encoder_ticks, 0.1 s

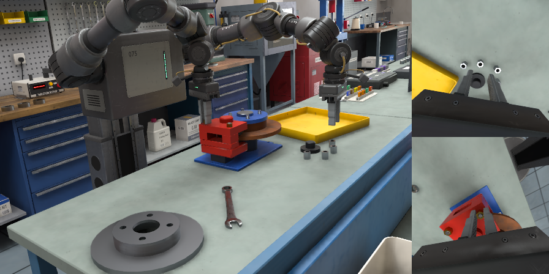R joints 120 -1 -105 118 -63 19 138, 377 1 144, 0 0 -100, -95 31 0, 16. L joints 107 11 -132 48 -71 38 -44, 683 268 111, 0 0 -100, 14 -99 0, 34. Torso joints 710. Base. Camera 1211 -940 459, -64 71 -29, 76 65 -7
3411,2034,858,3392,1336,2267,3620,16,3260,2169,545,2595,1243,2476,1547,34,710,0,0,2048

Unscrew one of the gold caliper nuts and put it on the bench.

3424,2030,842,3395,1359,2270,3370,9,3261,2170,546,2596,1243,2475,1548,34,710,0,0,2048
